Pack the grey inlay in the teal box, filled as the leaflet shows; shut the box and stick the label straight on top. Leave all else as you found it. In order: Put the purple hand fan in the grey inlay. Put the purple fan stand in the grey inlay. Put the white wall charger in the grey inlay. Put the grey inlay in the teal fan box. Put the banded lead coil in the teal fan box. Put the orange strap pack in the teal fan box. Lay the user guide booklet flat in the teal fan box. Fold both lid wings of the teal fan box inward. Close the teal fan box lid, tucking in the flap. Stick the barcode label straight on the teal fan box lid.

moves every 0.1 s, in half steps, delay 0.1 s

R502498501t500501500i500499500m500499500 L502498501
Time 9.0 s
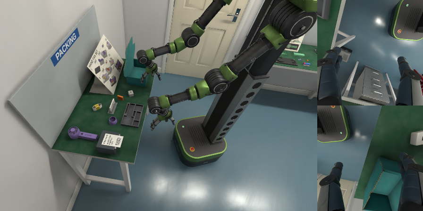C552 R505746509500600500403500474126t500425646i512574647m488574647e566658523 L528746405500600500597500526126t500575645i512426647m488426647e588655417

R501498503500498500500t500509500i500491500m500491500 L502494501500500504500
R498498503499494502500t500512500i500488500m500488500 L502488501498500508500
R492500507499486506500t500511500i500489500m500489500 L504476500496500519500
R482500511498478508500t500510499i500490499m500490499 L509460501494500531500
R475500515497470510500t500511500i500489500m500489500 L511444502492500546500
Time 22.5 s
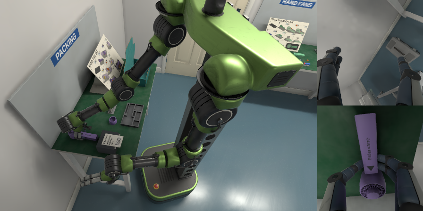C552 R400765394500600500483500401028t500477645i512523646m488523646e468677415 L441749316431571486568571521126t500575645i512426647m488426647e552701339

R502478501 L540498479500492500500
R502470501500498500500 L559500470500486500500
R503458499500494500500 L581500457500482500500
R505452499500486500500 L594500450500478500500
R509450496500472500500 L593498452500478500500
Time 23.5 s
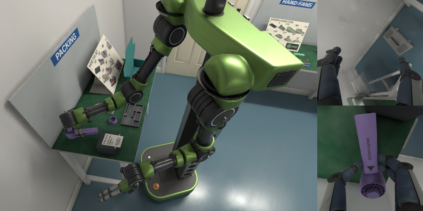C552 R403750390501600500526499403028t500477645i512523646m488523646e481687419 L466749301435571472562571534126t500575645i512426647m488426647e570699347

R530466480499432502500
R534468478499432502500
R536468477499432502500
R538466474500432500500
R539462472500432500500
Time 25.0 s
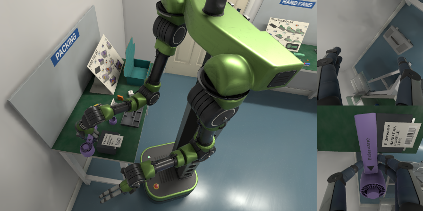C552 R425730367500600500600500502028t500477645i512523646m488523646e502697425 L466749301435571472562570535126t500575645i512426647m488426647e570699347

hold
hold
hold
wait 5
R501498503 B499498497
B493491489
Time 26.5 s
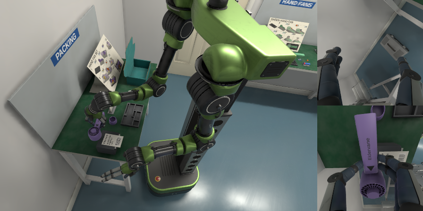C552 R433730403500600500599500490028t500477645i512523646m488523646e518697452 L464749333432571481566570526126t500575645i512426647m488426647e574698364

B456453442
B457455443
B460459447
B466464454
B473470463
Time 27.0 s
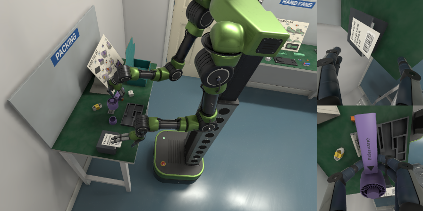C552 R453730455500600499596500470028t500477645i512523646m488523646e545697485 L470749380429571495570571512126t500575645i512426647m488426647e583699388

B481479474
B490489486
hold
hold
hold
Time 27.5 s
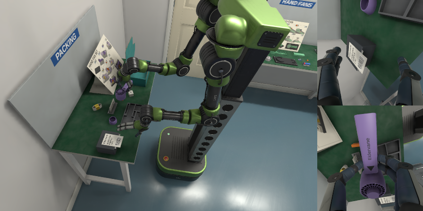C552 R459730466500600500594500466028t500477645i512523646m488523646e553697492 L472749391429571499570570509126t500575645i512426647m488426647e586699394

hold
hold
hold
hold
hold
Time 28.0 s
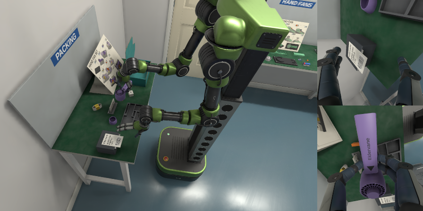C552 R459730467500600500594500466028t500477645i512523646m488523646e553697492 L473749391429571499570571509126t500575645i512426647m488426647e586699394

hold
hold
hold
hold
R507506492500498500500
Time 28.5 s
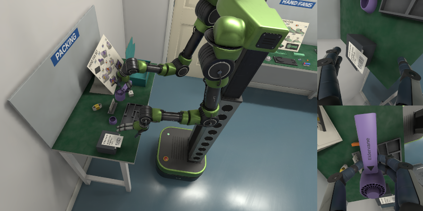C552 R459730466500600500594500466028t500477645i512523646m488523646e553697492 L472749391429571499570570509126t500575645i512426647m488426647e586699394

R511518481500494500500
R520538458500490500500
R529556438500484500500
R539576416499480502500
R545588406499476502500
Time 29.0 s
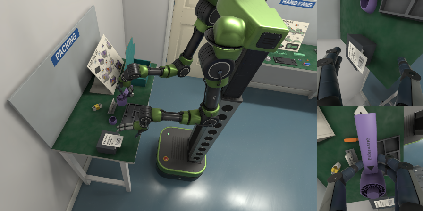C552 R463740457500600500596500473028t500477645i512523646m488523646e556697491 L472749391429571499570570509126t500575645i512426647m488426647e586699394

R543588409499478502500
R538578423500480500500
R526560448
R516542472497492501500
R508526491
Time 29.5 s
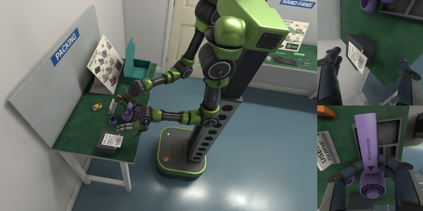C552 R469755442500600501599500486028t500477645i512523646m488523646e558697488 L472749391429571499570570509126t500575645i512426647m488426647e586699394

R504516498
hold
R502500501500500500500
R502498501
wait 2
R502500501
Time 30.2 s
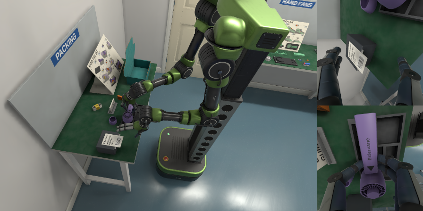C552 R470758442500600500599500487028t500477645i512523646m488523646e558698488 L472749391429571499570570509126t500575645i512426647m488426647e586699394

R500502500504502498500
R500506500508502498500
R500508500508502498500
R500508500508500498500
R502508501
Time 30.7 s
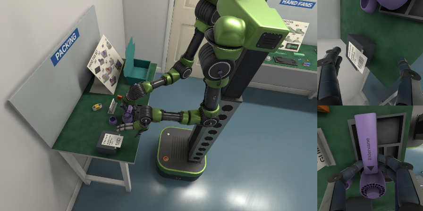C552 R469759442502600505599499486028t500477645i512523646m488523646e556697487 L472749391429571499570570509126t500575645i512426647m488426647e586699394

R501506498
R503504495
R501502494497500501500
R502502497495500501500
R502504501492502502500
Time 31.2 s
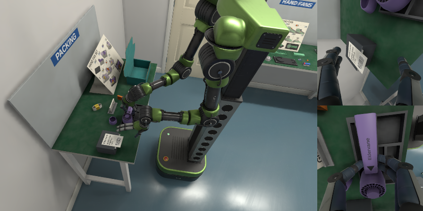C552 R469761441502600505599499486028t500477645i512523646m488523646e555696486 L472749391429571499570570509126t500575645i512426647m488426647e586699394

R502504504489500503500
R501506505490500501500
R503508506
R501510505
R502510504
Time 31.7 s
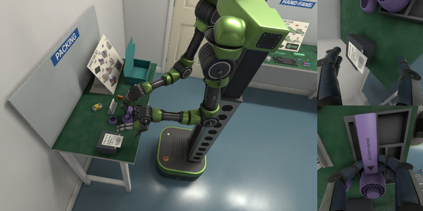C552 R469763441501600499599499486028t500477645i512523646m488523646e557697488 L472749391429571499570570509126t500575645i512426647m488426647e586699394

hold
hold
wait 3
R502500501t500508498i500493498m500492498
Rt500501500i500499500m500499500
Rt500499500i500501500m500501500
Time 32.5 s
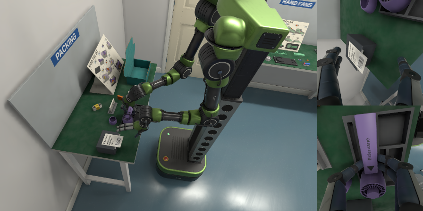C552 R469764441501600499599499486029t500477645i512523646m488524647e557697488 L472749391429571499570570509126t500575645i512426647m488426647e586699394

Rt500498500i500503500m500503500
Rt500498500i500503500m500503500
hold
Rm500502500
Rt500499500
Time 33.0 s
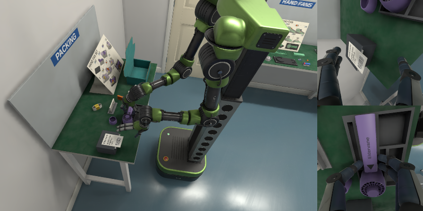C552 R469764441501600499599499486036t500474645i512527646m488527647e557697488 L472749391429571499570570509126t500575645i512426647m488426647e586699394

R502496501t500498500 L501498503500498500500t500492500i500508500m500508500
R502494501 L500496504501496498500t500488500i500512500m500512500
R502488501i500501500 L500492507503492495500t500489500i500511500m500511500
R502480501t500499500 L500486512506484490500t500489499i500511499m500511499
R507470500499500502500 L496480519511476485500t500489500i500511500m500511500
R518466501498498503500 L493472528515468481500t500489500i500511500m500511500
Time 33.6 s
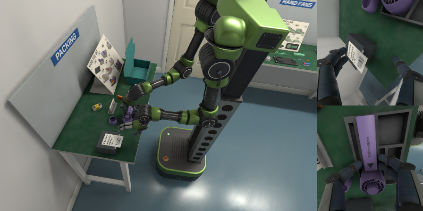C552 R469761441501600499599499486038t500472645i512527646m488527647e557697488 L472748392433574495573566517098t500558645i512443647m488443647e583699393

R538468501496494507500 L491468539519460479500t500488500i500512500m500512500
R570476506491490511500 L490466550523452476500t500489500i500511500m500511500
R602486508488486516500 L485470558526448476500t500495500i500503500m500503500
R628492510486482520500 L475474567527446474500i500502500m500502500
R641496508483478522500 L463482568528446472500t500496500i500503500m500503500
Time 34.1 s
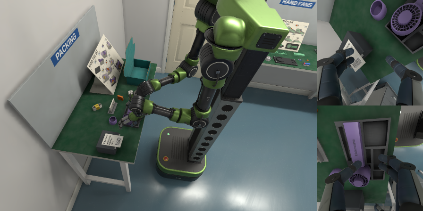C552 R484756442492599493599507493038t500472645i512527646m488527647e574701499 L469742402450586488570548552075t500546646i512455647m488455647e570701393

R647500509481478524500 L450490570527446469500t500487499i500510500m500510500
R641500508483478522500 L439502566528448468500t500499500i500501500m500501500
R626500506484480520500 L430512566526448467500t500501500i500501500m500501500
R601500505487484515500 L423524562526450464500i500498500m500498500
R574502504490488510500 L417536556524450463500
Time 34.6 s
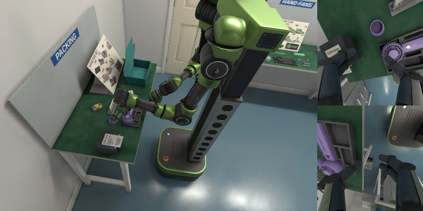C552 R512756443478595480597523506038t500472645i512527646m488527647e594697523 L456743417477597491552520583067t500543646i512459647m488459647e545699396

R547502502493492508500 L418546545521454464500
L429550535518462469500
L448544523513472478500
L470534512509484489500
L488524505505492496500
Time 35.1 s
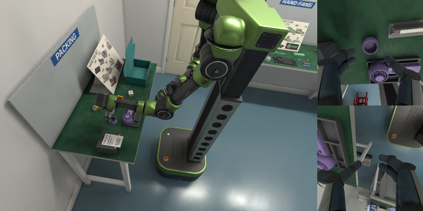C552 R517756443476594476596527509038t500472645i512527646m488527647e596696529 L443753425500600499530501595067t500543646i512459647m488459647e523691398

R504498500 L497514501
L503508499
hold
hold
L500500500
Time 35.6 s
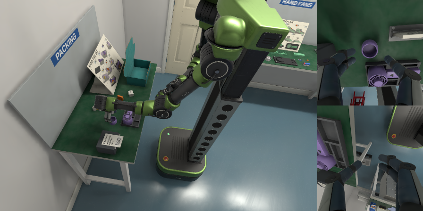C552 R518756443476594476596527509038t500472645i512527646m488527647e596695529 L442755425500600500529500596067t500543646i512459647m488459647e523690398

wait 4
R503500499
hold
hold
R503500499 L503502499t500495500i500505500m500505500
L503508499
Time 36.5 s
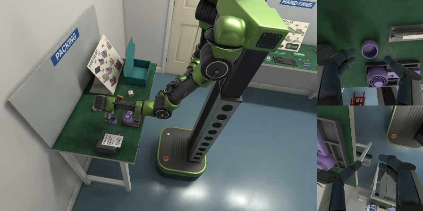C552 R518756443476594476596527509038t500472645i512527646m488527647e596696529 L442755425500600500529500596066t500542646i512459647m488459647e523690398

L503518499t500495500i500505500m500505500
L500528500500498500500t500495499i500504499m500504499
L500536500t500499500i500501500m500501500
L498538499499498502500
L501532498
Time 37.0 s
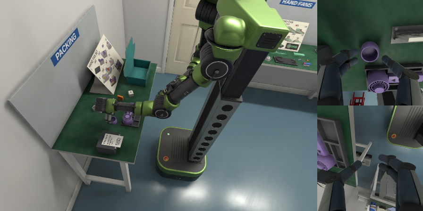C552 R518756443476594476596527509038t500472645i512527646m488527647e596696529 L442761425500600500528500596056t500537645i512464647m488464647e521690398

L500524500
hold
L500504500500498500500
hold
Lt500496500i500504500m500504500
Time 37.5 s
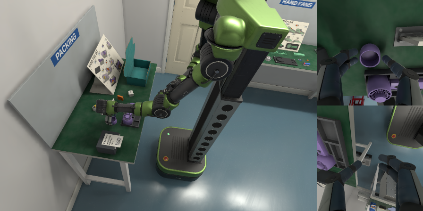C552 R518756443476594476596527509038t500472645i512527646m488527647e596696529 L442765425500600500528500596057t500537646i512464647m488464647e521689398

Lt500495500i500505500m500505500
Lt500495500i500505500m500505500
Lt500495500i500505500m500505500
Lt500495500i500505500m500505500
Lt500498500i500502500m500502500
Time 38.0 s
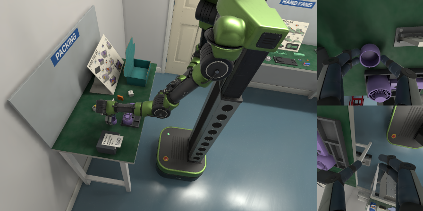C552 R518756443476594476596527509038t500472645i512527646m488527647e596696529 L442765425500600500527500596044t500531646i512470647m488470647e521689398

Lt500492498i500506499m500506499
Lt500485495i500511497m500512497
Lt500482494i500513496m500514496
L503496499t500485496i500512497m500513497
L503490499i500513497m500514497
L503480499
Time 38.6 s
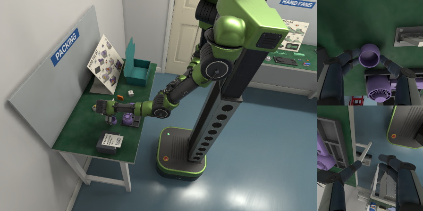C552 R518756443476594476596527509038t500472645i512527646m488527647e596696529 L442765425500600500527500596040t500528644i512471646m488471647e521689398

L503472502m500513497
L507464508t500486497i500512497
L514458520t500487497
L531458543500498500500m500512497
L545458566500496500500
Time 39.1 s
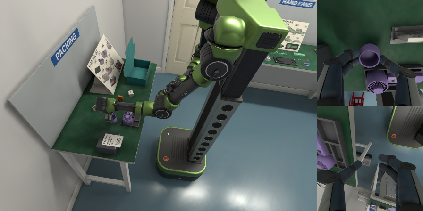C552 R518756443476594476596527509038t500472645i512527646m488527647e596696529 L443758427500600500527500596040t500529645i512471646m488471647e524691399

L561462582502494501500t500487497i500511498
L570464582501492503500
L574470568502490504500
L575474550504490505500
L579484539504490505500
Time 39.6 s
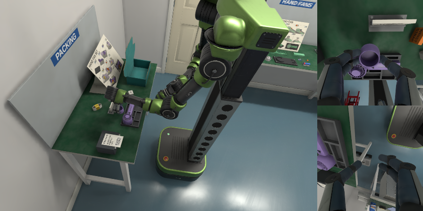C552 R518756443476594476596527509038t500472645i512527646m488527647e596696529 L456750442498600500522500598040t500529645i512472647m488471647e538696401

L587494537502490501500t500488497m500511497
L600508542499490497500i500510497
L608520549499492495500
L599528544499494495500
L580530537
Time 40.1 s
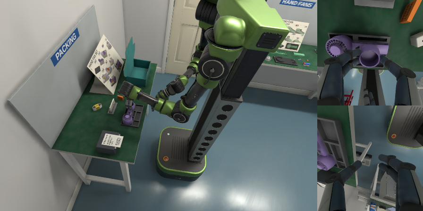C552 R518756443476594476596527509038t500472645i512527646m488527647e596696529 L478752452499600500515500599040t500529645i512472646m488471646e554700398

L551528523499496497500
L528524512
L512518503
L504512500
hold
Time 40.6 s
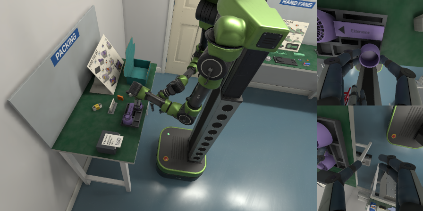C552 R518756443476594476596527509038t500472645i512527646m488527647e596696529 L485757455500600499513501599040t500529645i512472646m488471646e558701397

hold
hold
hold
L500502500502500504500
L500504500503500511500
L503506499502500517500
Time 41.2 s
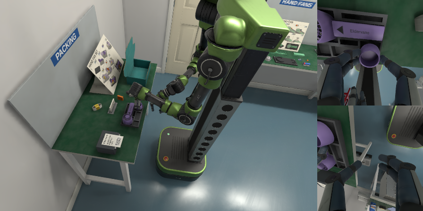C552 R518756443476594476596527509038t500472645i512527646m488527647e596696529 L484758456498600500513500599040t500529645i512472646m488471646e559701397

L505506499501500519500
L505508499503500515500
L503510499
L505510499
L508506498
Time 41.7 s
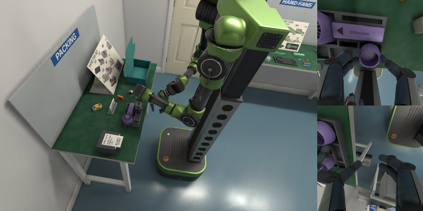C552 R518756443476594476596527509038t500472645i512527646m488527647e596696529 L485760455489599502513500599040t500529645i512472646m488471646e564701394

L508504498499500497500
L503502499498500492500
L497504501497500485500
L495504501498500480500
L495506501498500483500
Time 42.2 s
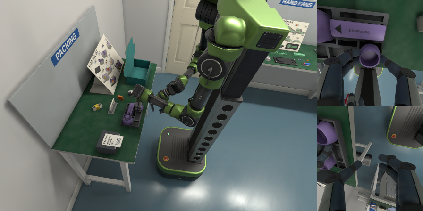C552 R518756443476594476596527509038t500472645i512527646m488527647e596696529 L485761455496600500513500599040t500529645i512472646m488471646e560701396

L496508500
L498512499
L500510500
L500510500
hold
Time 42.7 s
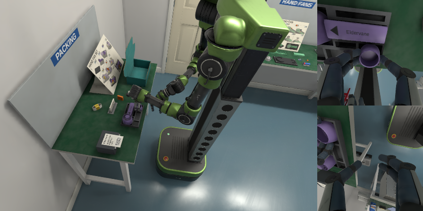C552 R518756443476594476596527509038t500472645i512527646m488527647e596696529 L484763455500600500513500599040t500529645i512472646m488471646e558700397

hold
hold
L503500499
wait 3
Li500510498
Lt500495499i500504499m500505499
Lt500501500i500499500m500499500
Lt500502500i500498500m500498500
Lt500503500i500497500m500497500
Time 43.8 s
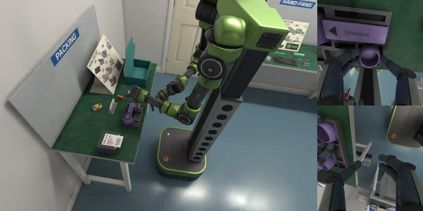C552 R518756443476594476596527509038t500472645i512527646m488527647e596696529 L484764456500600500513500599044t500531645i512470646m488470646e558700397

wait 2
Li500498500m500497500
hold
L501496498
L503492499
L503482499
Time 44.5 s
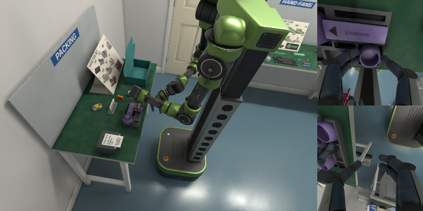C552 R518756443476594476596527509038t500472645i512527646m488527647e596696529 L484763455500600500513500599048t500533645i512468646m488467646e558700397

L502474501t500501500m500501500
L496466511500496500500
L488462525500490500500t500503500i500498500m500499500
L472464556500476500500t500505500i500495500m500495500
L456472588500462500500
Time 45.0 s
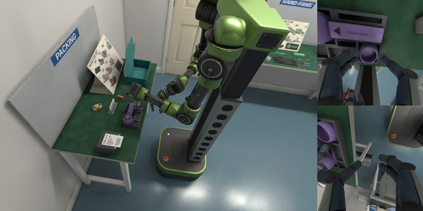C552 R518756443476594476596527509038t500472645i512527646m488527647e596696529 L483758458500600500510500600050t500534645i512467646m488467646e556700399

L442478616500452500500
L434482630500446500500
L438486626500448500500
L446490612501454503500
L463498580501466503500
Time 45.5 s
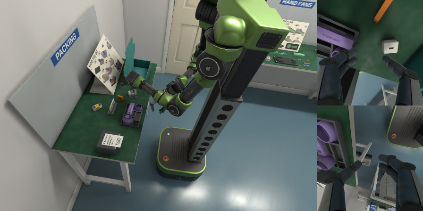C552 R518756443476594476596527509038t500472645i512527646m488527647e596696529 L470754482502600499475501597058t500538645i512463646m488463646e541695414

L477506547501480503500
L492510518502490501500
L498510503
hold
L501502498
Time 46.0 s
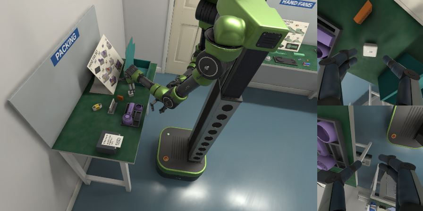C552 R518756443476594476596527509038t500472645i512527646m488527647e596696529 L466755491501600499463501593058t500538645i512463646m488463646e537693418

hold
hold
L501502498
L501508498t500495500i500504500m500504500
L501518498t500497500i500503500m500503500
L501526498t500494500i500504500m500504500
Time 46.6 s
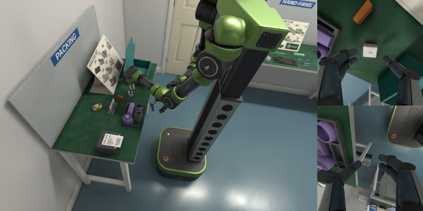C552 R518756443476594476596527509038t500472645i512527646m488527647e596696529 L466756491501600500463501593055t500536645i512464646m488464646e537693418

L501536498501500503500t500488498i500510499m500510499
L501538498t500498500i500502500m500502500
L504534498t500503501i500499501m500499501
L503524499t500499502i500502501m500502501
Li500504500m500504500
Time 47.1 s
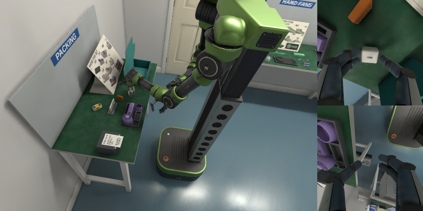C552 R518756443476594476596527509038t500472645i512527646m488527647e596696529 L466764491500600500463500593047t500532645i512468647m488468647e537693418

Lt500495500i500505500m500505500
Lt500496500i500505500m500505500
Lt500495498i500503499m500503499
Lt500488496i500508498m500508498
Lt500482493i500512496m500512496
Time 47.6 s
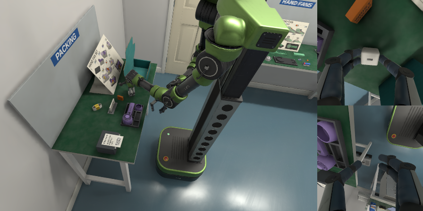C552 R518756443476594476596527509038t500472645i512527646m488527647e596696529 L466765491500600500463500593037t500526645i512472647m488472647e537693419

L501494498t500484495i500512497m500512497
L501488498i500513497m500513497
L501478498i500514497
L503470495i500514496
L507460483500502500500
